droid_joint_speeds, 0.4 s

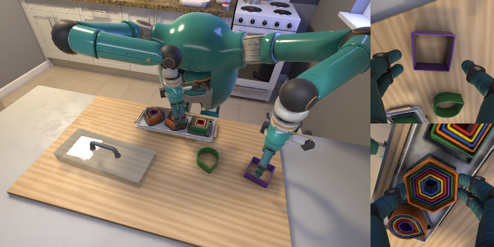R joints 126 50 -80 125 106 -77 72, 343 -11 916, -5 8 -100, 87 49 0, 69, tips 0 -44 146, 12 41 147, -12 41 147. L joints 136 85 -106 105 -70 81 23, 495 293 942, -1 -1 -100, 94 -34 -1, 86, tips 0 52 145, 12 -51 147, -12 -51 147. Torso joints 387. Base. Camera 906 135 1424, -72 -14 -68, -23 97 4

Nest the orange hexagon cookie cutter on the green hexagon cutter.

[-0.03, -0.01, -0.02, 0.01, -0.04, 0.02, 0.00, 0.41, 0.000, -0.018, 0.000, 0.000, 0.018, 0.001, 0.000, 0.018, 0.000, 0.00, 0.00, 0.00, 0.00, 0.00, 0.00, 0.00, 0.32, 0.000, 0.000, 0.000, 0.000, 0.000, 0.000, 0.000, 0.000, 0.000, 0.000, 0.000, 0.000, 0.000]
